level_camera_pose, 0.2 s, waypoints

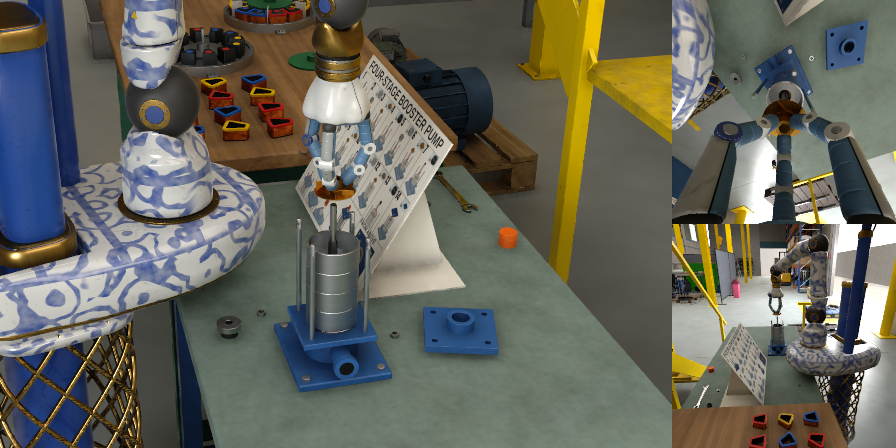R 9 663 1387, -1 100 1, 72 2 -69, 15, tips 0 -15 147, 14 8 146, -13 8 146. Base. Camera 958, 1 47 88, 100 -2 0
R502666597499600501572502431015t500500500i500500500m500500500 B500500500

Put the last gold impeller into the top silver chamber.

R502668596499600500571501430000t501511495i485494493m511490493
